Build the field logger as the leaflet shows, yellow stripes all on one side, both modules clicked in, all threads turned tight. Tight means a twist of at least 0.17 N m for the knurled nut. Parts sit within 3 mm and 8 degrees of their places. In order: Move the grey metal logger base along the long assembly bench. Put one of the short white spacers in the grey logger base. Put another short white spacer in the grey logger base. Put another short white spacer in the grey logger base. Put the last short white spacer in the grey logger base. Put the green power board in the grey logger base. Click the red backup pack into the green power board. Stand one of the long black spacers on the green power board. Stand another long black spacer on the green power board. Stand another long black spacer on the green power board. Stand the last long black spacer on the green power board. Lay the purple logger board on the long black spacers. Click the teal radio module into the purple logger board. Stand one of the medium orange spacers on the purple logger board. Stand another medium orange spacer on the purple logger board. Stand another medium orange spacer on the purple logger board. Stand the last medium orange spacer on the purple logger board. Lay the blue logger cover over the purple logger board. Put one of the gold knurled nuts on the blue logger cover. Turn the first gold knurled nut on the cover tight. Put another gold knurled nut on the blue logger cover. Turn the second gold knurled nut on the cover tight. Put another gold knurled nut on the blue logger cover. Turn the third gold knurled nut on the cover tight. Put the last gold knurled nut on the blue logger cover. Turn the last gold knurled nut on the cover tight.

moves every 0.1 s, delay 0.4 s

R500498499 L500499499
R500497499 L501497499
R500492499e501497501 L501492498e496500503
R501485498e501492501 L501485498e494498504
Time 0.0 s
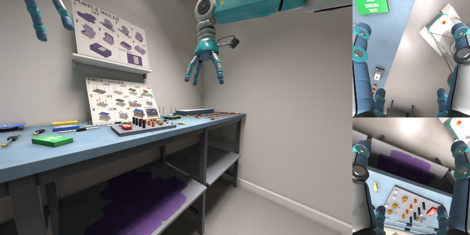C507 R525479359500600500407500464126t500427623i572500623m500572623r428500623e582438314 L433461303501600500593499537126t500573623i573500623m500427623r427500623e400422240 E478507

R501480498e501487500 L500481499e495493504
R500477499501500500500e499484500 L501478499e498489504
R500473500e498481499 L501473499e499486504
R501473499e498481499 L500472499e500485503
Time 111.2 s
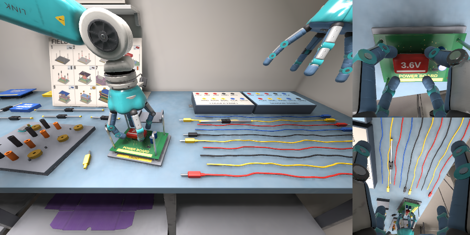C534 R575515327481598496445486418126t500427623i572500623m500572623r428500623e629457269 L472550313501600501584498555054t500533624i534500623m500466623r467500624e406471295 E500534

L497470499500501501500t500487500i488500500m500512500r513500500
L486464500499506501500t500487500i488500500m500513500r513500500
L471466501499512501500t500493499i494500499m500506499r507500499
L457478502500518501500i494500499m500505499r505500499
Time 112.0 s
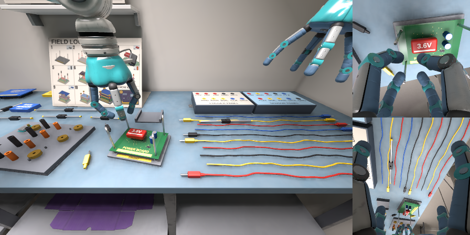C534 R575515327481598496445486418126t500427623i572500623m500572623r428500623e628457269 L463535314500600500590500543028t500520623i523500623m500478623r479500623e399462292 E500534

L446499503500524501500t500505503i504500503m500495503r495500503
L446499503500523501500
L446499503500524500500t500505502
L446499503500524500500r496500501
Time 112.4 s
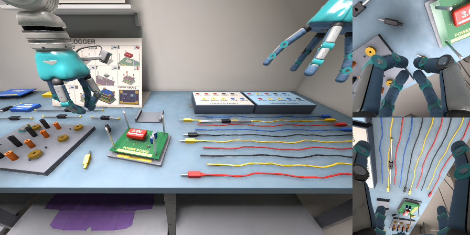C534 R575515327481598496445486418126t500427623i572500623m500572623r428500623e629457269 L439534316500600500600500510016t500515621i515500620m500486620r486500621e382460282 E500534

L446499503500524500500
L448499503499523500500r499500500
L452501502499522501500
L466509501500516501500
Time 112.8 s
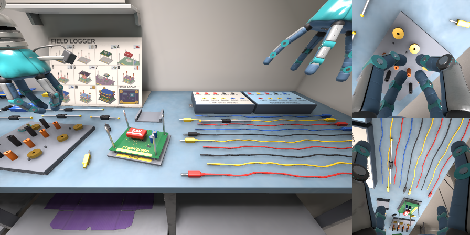C534 R575515327481598496445486418126t500427623i572500623m500572623r428500623e629457269 L415534318500600501597500474023t500518623i518500623m500482623r483500623e370457269 E500534

L481515500500508500500
L493511500500503500500
L499503500
hold
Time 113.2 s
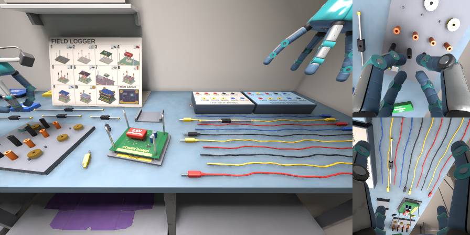C534 R575515327481598496445486418126t500427623i572500623m500572623r428500623e629457269 L393535319500600500583500444024t500519623i519500623m500481623r481500623e363457259 E500534

hold
L500510499
L500521499e502507505
L500526499e503510507
L500525499e503512507
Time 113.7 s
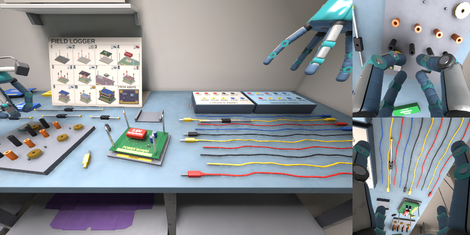C534 R575515327481598496445486418126t500427623i572500623m500572623r428500623e629457269 L390539320500600500580500441024t500519623i519500623m500481623r481500623e362459259 E500534

L500520498e502510505
L501513499e502507504
L500507500e501504502
Le500502500
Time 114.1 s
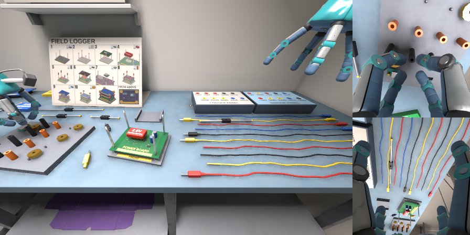C534 R575515327481598496445486418126t500427623i572500623m500572623r428500623e629457269 L390547320500600500580500441024t500519623i519500623m500481623r481500623e363462261 E500534

hold
Lt500496500i496500500m500504500r504500500
Lt500495500m500505500r505500500
Li495500500
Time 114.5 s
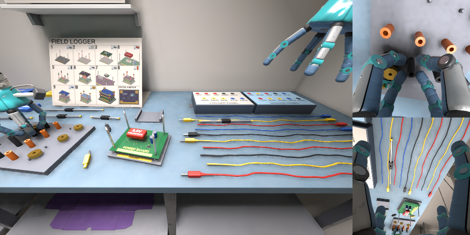C534 R575515327481598496445486418126t500427623i572500623m500572623r428500623e629457269 L390555320500600500581500441024t500519623i519500623m500481623r481500623e364466262 E500534

Lt500495500i495500500m500505500r505500500
Lt500495500i495500500m500505500r505500500
Li495500500m500505500r505500500
Lt500495500i495500500m500505500r505500500
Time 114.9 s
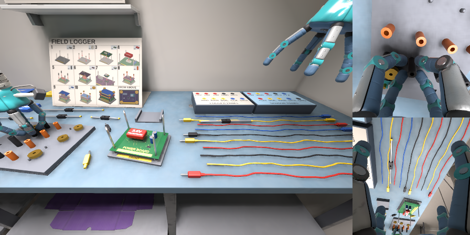C534 R575515327481598496445486418126t500427623i572500623m500572623r428500623e629457269 L390555320500600500581500441017t500515623i516500623m500484623r484500623e364466262 E500534

Lt500501500i495500500m500501500r501500500
Lt500497498i496500497m500505497r505500497
Lt500494496i491500494m500511494r510500494
Lt500491495i489500493m500513493r513500492
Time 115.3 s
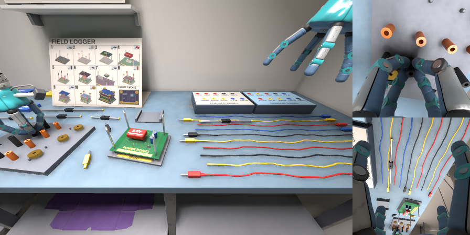C534 R575515327481598496445486418126t500427623i572500623m500572623r428500623e629457269 L390554320500600500581500441009t500511623i511500623m500488624r488500624e364466262 E500534

Lt500493497i491500495m500510495r510500495
Lt500494497m500509495
hold
hold
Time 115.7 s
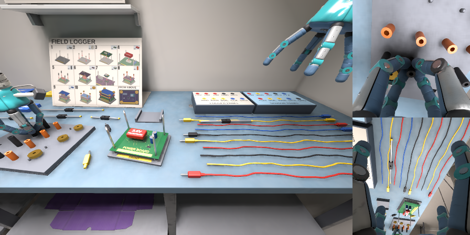C534 R575515327481598496445486418126t500427623i572500623m500572623r428500623e629457269 L390554320500600500581500441007t500510623i510500623m500490623r489500623e364466262 E500534

L500487499
L500474499
L500462500
L503455499
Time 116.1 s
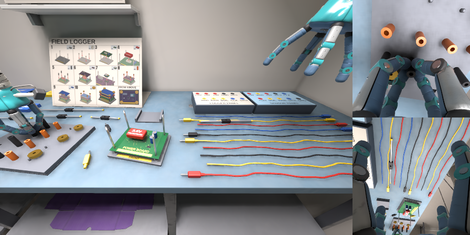C534 R575515327481598496445486418126t500427623i572500623m500572623r428500623e629457269 L390554320500600500581500441007t500510623i510500623m500490623r490500623e364466262 E500534

L513455499500499500500
L525461499500497500500
L538475499500495500500e509490512
L547489499500494500500e513494519
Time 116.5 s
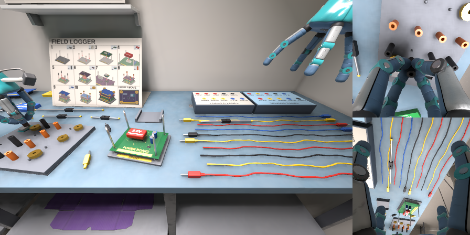C534 R575515327481598496445486418126t500427623i572500623m500572623r428500623e629457269 L390542320500600500580500441007t500510623i510500623m500490623r490500623e363461260 E500534

L550496499500494500500
L551498498500494500500
L551499498500494500500
L551499498500494500500
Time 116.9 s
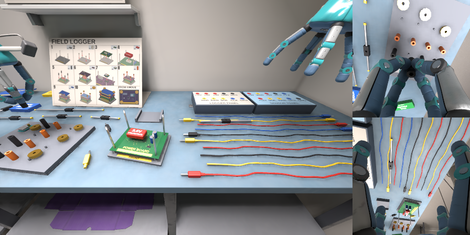C534 R575515327481598496445486418126t500427623i572500623m500572623r428500623e629457269 L404529319500600500584500445007t500510623i510500623m500490623r490500623e364455261 E500534

L551499498500494499500
L551499498500494499500
L551499498501494500500e534499527
L551498499501494500500e535499525
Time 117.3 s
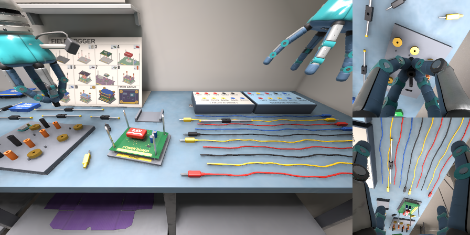C534 R575515327481598496445486418126t500427623i572500623m500572623r428500623e629457269 L426528319499600500588500453007t500510623i510500623m500490623r490500623e372455272 E500534

L551498499500493500500
L550499498500493499500
L550499498501494499500
L550498498501494500500
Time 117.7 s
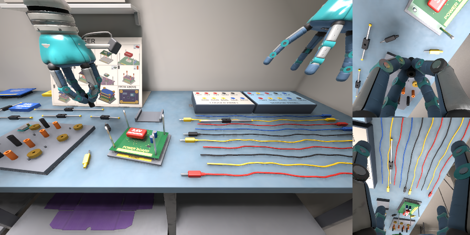C534 R575515327481598496445486418126t500427623i572500623m500572623r428500623e629457269 L449528318500600500592500461007t500510623i510500623m500490623r490500623e385456284 E500534

L549498498500494500500
L546499498500495500500
L535503498501496500500
L522507499
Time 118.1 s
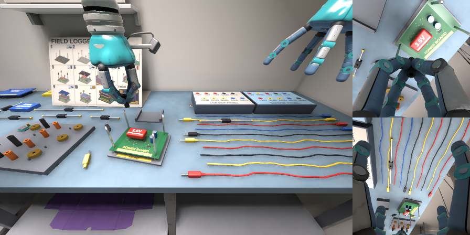C534 R575515327481598496445486418126t500427623i572500623m500572623r428500623e629457269 L472528318500600500596500471007t500510623i510500623m500490623r490500623e403458293 E500534

L510505499500499499500
L503501499i492501496m499509496r510501495
hold
hold
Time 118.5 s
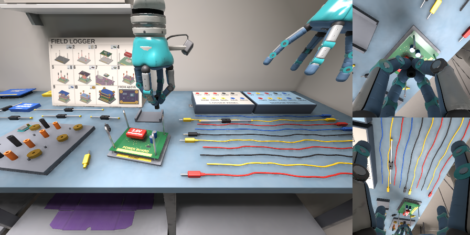C534 R575515327481598496445486418126t500427623i572500623m500572623r428500623e628457269 L489529317500600500597501478007t500510623i510500623m500490623r490500623e420460298 E500534

L501503499
L501507500
L501507500
L501505499i492501496m499509495r510501495
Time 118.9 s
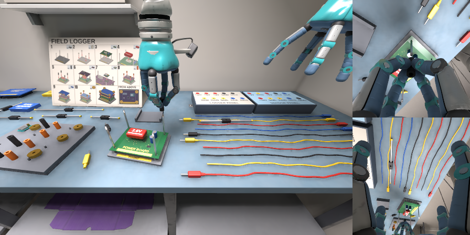C534 R575515327481598496445486418126t500427623i572500623m500572623r428500623e629457269 L491531317500600500598500478007t500510623i510500623m500489623r490500623e423461298 E500534

L500505499
L500505499
hold
hold
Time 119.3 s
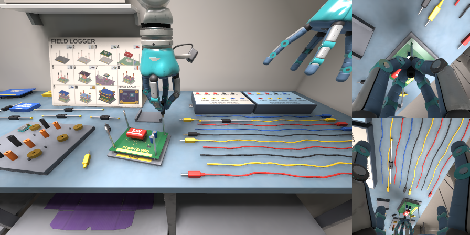C534 R575515327481598496445486418126t500427623i572500623m500572623r428500623e629457269 L491534317500600500598500478007t500510623i510500623m500490623r490500623e423463298 E500534

hold
L500509499
L500520499e506509501
L500527499
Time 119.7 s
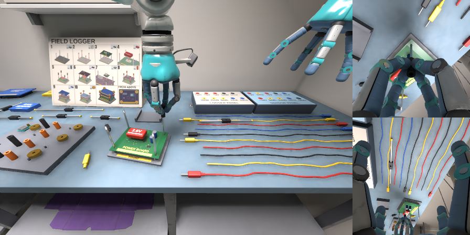C534 R575515327481598496445486418126t500427623i572500623m500572623r428500623e629457269 L491536317500600500598500478007t500510623i510500623m500490623r490500623e424464299 E500534

L500528499
L500524499
L500516499t500495497i494501497m499507496r508501496
L500507499t500498499i498500499m500503499r503500499
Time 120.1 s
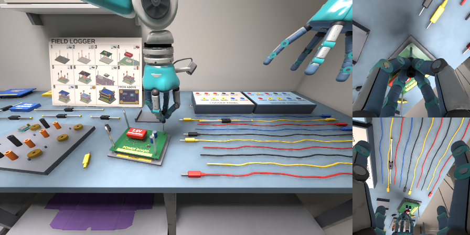C534 R575515327481598496445486418126t500427623i572500623m500572623r428500623e629457269 L491542317500600500598500478007t500510623i510500623m500490623r490500623e425466299 E500534

L500501499t500501500i501500500m500499500r499500500
Lt500502500i502500500m500498500r498500500
Lt500503500i503500500m500497500r497500500
Lt500504500i504500500m500496500r496500500
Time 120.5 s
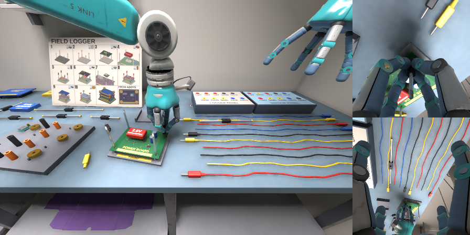C534 R575515327481598496445486418126t500427623i572500623m500572623r428500623e629457269 L491551317500600500598500478007t500510623i510500623m500489623r490500623e426472299 E500534

Lt500507500i506500500m500494500r494500500
Li506500500
hold
Lr498500500
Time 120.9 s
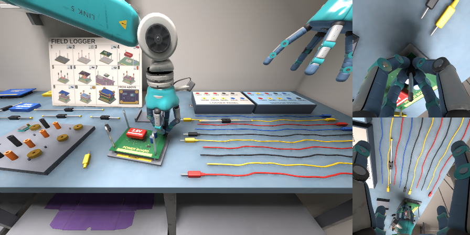C534 R575515327481598496445486418126t500427623i572500623m500572623r428500623e629457269 L491552317500600500598500478012t500512623i512500623m500487623r487500623e426473299 E500534

hold
hold
L500485499
L498470500
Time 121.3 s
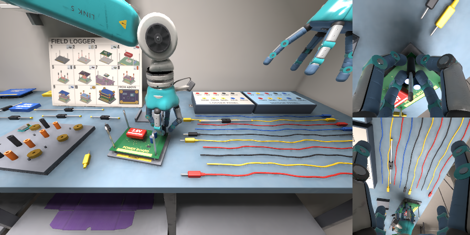C534 R575515327481598496445486418126t500427623i572500623m500572623r428500623e629457269 L491552317500600500598500478023t500519623i518500623m500482623r482500623e426473299 E500534

L490461500
L479460501500501501500
L465473503500503501500
L453488505500504500500
L448496505499504500500
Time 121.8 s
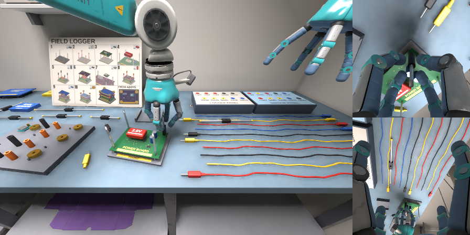C534 R575515327481598496445486418126t500427623i572500623m500572623r428500623e628457269 L491545317501600500598499478024t500519623i519500623m500482623r482500623e425469299 E500534

L447499505499503500500
L448499505500503500500
L448499505500504500500
L447498506500504501500
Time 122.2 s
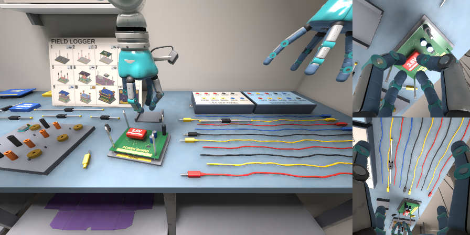C534 R575515327481598496445486418126t500427623i572500623m500572623r428500623e628457269 L477534319500600501597500475024t500519623i519500623m500482623r482500623e410461296 E500534

L448499506500504501500
L448499505500504500500e471495478
L448499505500503500500
L448498506500503500500
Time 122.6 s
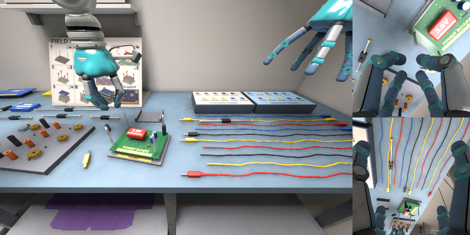C534 R575515327481598496445486418126t500427623i572500623m500572623r428500623e629457269 L453534322500600500595500469024t500519623i519500623m500482623r482500623e392460289 E500534

L448498506500504500500
L447499505500504501500
L448499505500504501500
L449500505500503500500
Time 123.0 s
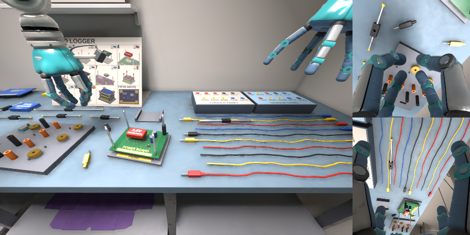C534 R575515327481598496445486418126t500427623i572500623m500572623r428500623e629457269 L430534325500600500593500464024t500519623i519500623m500482623r482500623e379458279 E500534

L453502505500503500500
L468510503
L484515501500501500500
L494510500
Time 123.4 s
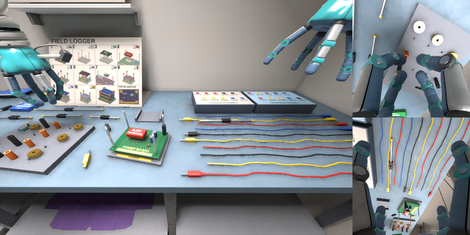C534 R575515327481598496445486418126t500427623i572500623m500572623r428500623e629457269 L407534328500600500591500459024t500519623i519500623m500482623r482500623e370458270 E500534

hold
L500499499
hold
L500501499
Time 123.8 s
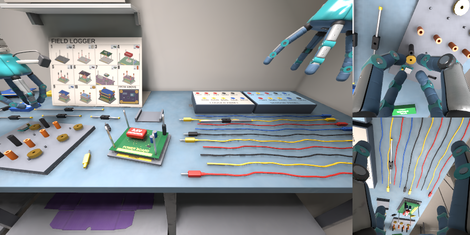C534 R575515327481598496445486418126t500427623i572500623m500572623r428500623e629457269 L392538330500600500590500456024t500519623i519500623m500482623r482500623e367461266 E500534

L500509499e502501503
L500519498
L501524498
L500525498
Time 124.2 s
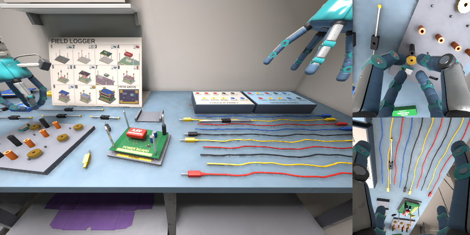C534 R575515327481598496445486418126t500427623i572500623m500572623r428500623e629457269 L391539330500600500590500456024t500519623i519500623m500482623r482500623e367461266 E500534

L500520499
L500513499
L500506499
hold
